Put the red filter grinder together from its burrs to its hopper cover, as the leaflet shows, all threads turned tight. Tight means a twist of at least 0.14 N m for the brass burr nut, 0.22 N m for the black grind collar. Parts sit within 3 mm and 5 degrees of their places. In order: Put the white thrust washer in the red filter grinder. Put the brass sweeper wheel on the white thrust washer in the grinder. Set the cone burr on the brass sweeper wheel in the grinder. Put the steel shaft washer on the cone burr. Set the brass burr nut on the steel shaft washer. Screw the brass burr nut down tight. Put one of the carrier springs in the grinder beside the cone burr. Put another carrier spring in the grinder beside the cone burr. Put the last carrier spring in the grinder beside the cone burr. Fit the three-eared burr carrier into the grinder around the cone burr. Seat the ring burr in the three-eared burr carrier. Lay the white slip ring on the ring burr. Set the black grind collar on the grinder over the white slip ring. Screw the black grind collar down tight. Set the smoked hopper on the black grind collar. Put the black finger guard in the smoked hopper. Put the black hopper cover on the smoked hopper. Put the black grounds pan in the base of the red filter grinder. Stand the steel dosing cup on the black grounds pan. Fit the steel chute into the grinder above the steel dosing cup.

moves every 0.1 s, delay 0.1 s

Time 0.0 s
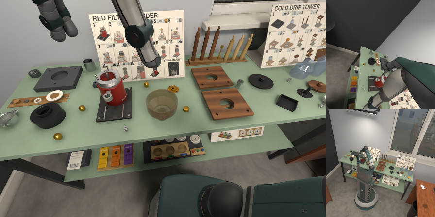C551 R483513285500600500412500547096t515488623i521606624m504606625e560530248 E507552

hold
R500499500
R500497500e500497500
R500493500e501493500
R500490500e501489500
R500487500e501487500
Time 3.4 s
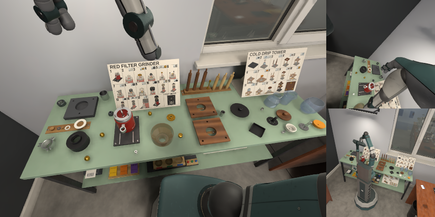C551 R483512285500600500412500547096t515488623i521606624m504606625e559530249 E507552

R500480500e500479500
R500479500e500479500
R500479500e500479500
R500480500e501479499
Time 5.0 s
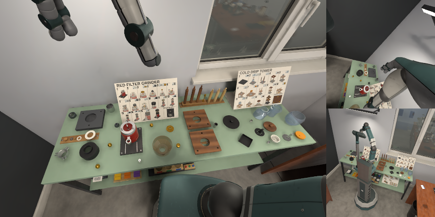C551 R483513285500600500412500547096t515488623i521606624m504606625e560530248 E507552

hold
hold
hold
B500500497
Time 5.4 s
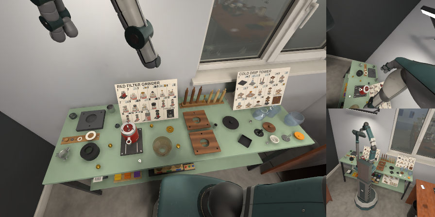C551 R483513285500600500412500547096t515488623i521606624m504606625e560530248 E507552

B500500491
B500500481
B500500472
R501500501 B500500463
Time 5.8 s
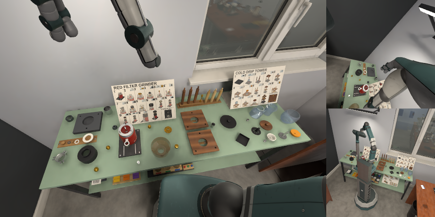C551 R483513285500600500412500547096t515488623i521606624m504606625e560530248 E507552

B500500454
B500500447
B500500440
B500500434
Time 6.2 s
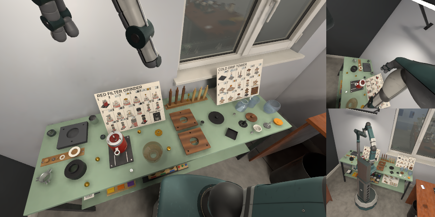C551 R483513285500600500412500547096t515488623i521606624m504606625e560530248 E507552

B500500429
B500500425
B500500422
B500500419
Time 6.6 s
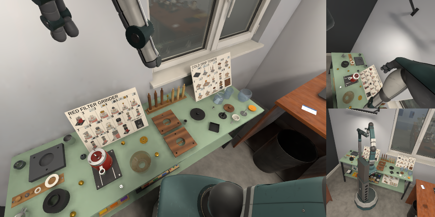C551 R483513285500600500412500547096t515488623i521606624m504606625e560530248 E507552

B500500418
B500500419
B500500420
B500500423
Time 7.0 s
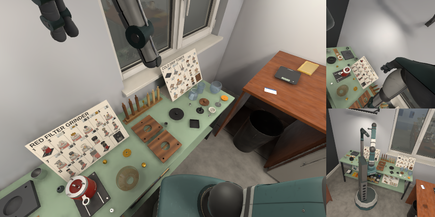C551 R483513285500600500412500547096t515488623i521606624m504606625e560530248 E507552

B500500426
B500500431
B500500436
B500500441
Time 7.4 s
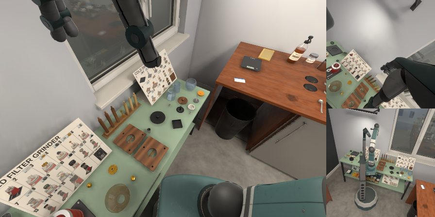C551 R483513285500600500412500547096t515488623i521606624m504606625e560530248 E507552

B500500449
B500500457
B500500466
B500500475
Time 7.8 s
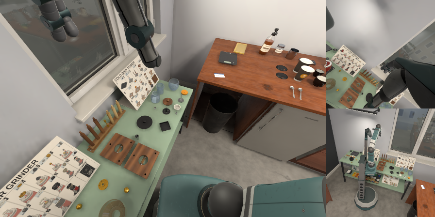C551 R483513285500600500412500547096t515488623i521606624m504606625e560530248 E507552

B500500484
R500500499
B496500499
B487500501
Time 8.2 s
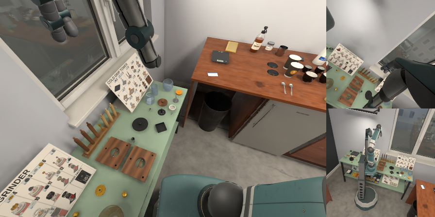C551 R483513285500600500412500547096t515488623i521606624m504606625e561530248 E507552

R500499498 B476500500
B467500500
B458500500
B451500500
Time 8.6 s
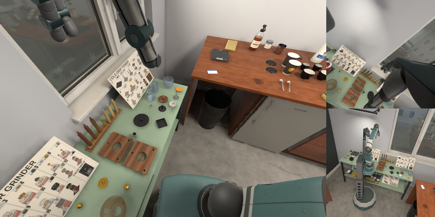C551 R483513284500600500412500547096t515488623i521606624m504606625e561530250 E507552

R500500499 B444500499
B439500499
B434500499
B432500500
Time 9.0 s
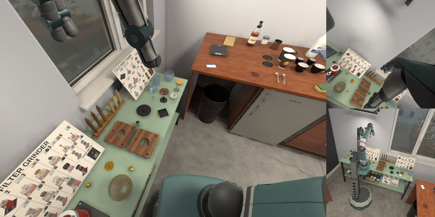C551 R483513285500600500412500547096t515488623i521606624m504606625e561530251 E507552

B432500500
B433500499
B435500499
B438500499
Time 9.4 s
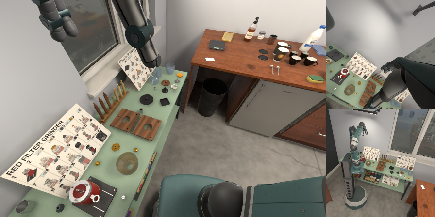C551 R483513285500600500412500547096t515488623i521606624m504606625e561530252 E507552

B444500500
B451500500
B458500500
B467500499
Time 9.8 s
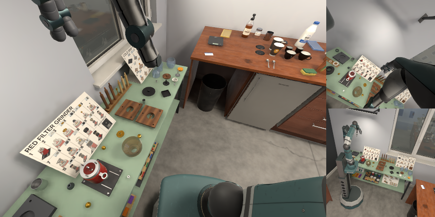C551 R483513285500600500412500547096t515488623i521606624m504606625e561530249 E507552

B477500499
B487500500
B495500503
B500500512
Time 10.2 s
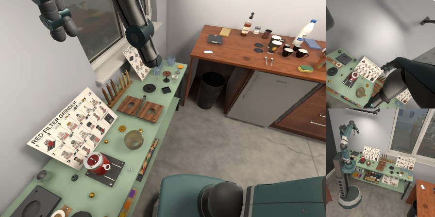C551 R483513285500600500412500547096t515488623i521606624m504606625e560530249 E507552

B501500526
B500500541
B500500553
R499500499 B500500563
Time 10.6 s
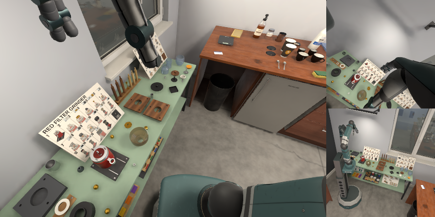C551 R483513285500600500412500547096t515488623i521606624m504606625e561530248 E507552

R500500500 B500500569
B500500571
B500500571
B500500567
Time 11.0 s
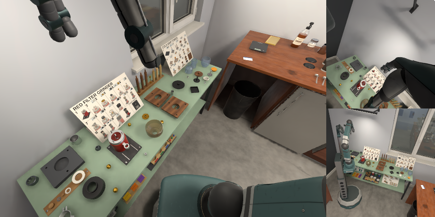C551 R483513285500600500412500547096t515488623i521606624m504606625e561530248 E507552

B500500559
B500500548
B500500535
B500500521
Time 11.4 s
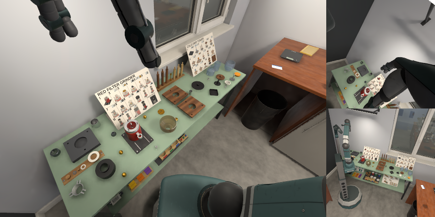C551 R483513285500600500412500547096t515488623i521606624m504606625e561530248 E507552

hold
hold
hold
R500500500
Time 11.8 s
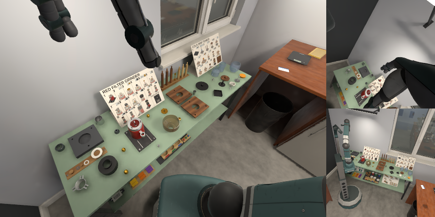C551 R483513285500600500412500547096t515488623i521606624m504606625e560530248 E507552

hold
hold
E505500
E526502
E558504
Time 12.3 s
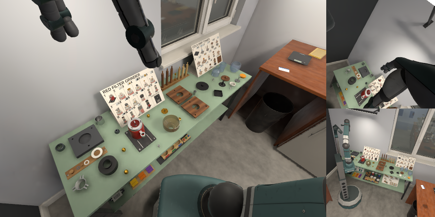C551 R483513285500600500412500548096t515488623i521606624m504606625e560530248 E507552

E591506
E614508
E620508
E608507
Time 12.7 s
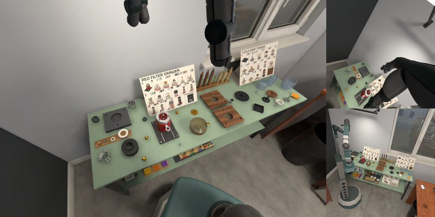C552 R501513287500600500432500573096t515488623i521606624m504606625e562530228 E526553

E579505
hold
hold
hold
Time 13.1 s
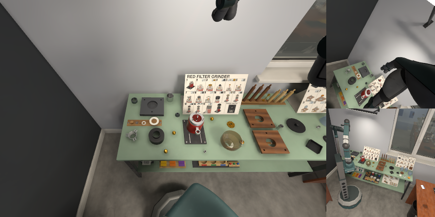C554 R522512283500600500465500594096t515488623i521606624m504606625e556529204 E549554

hold
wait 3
Rm500499500
Ri498500500m500488501
Ri496500500m500457488
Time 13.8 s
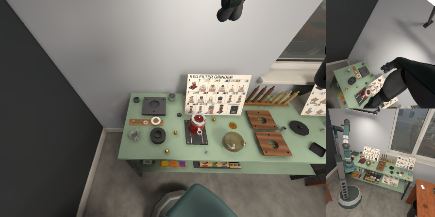C554 R523512282500600500466500594096t515488623i521606624m504606625e555529203 E549554

Ri495500500m501442464
Rm502455454
Ri498500500m502478464
Rm501495484
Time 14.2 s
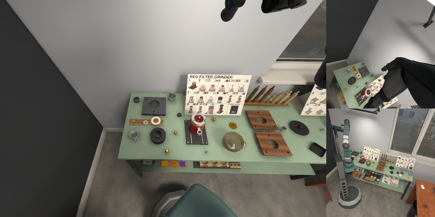C554 R523512282500600500466500594073t515488623i516604624m505547587e555529203 E549554

Rm500498493
Rm500500495
R499495501t500510501i499489501
R497484505t500512501
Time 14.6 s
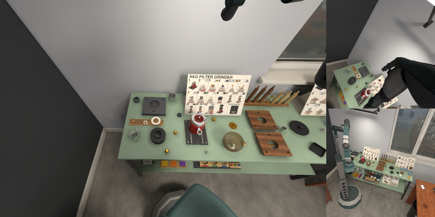C554 R523512282500600500466500594072t515488623i516605624m506544576e555529203 E549554

R492483514500499500500t500513501i500487501
R485495526500498500500t500510497i500488490
R480510533500497500500t500511490i500487486
R478523536500497500500t501513483i501489483
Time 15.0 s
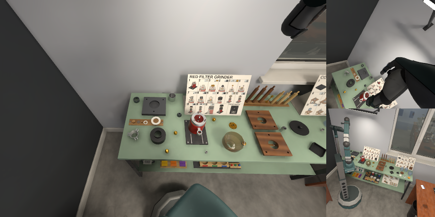C554 R518508290500600500465500594046t515504623i515585621m506544574e552528213 E549554

R478531536500498500500t500510485i500496491
R478535536500498500500t500504492i501497496
R479536534501498500500t500504497i501497499
R479537533t500503500i501496498
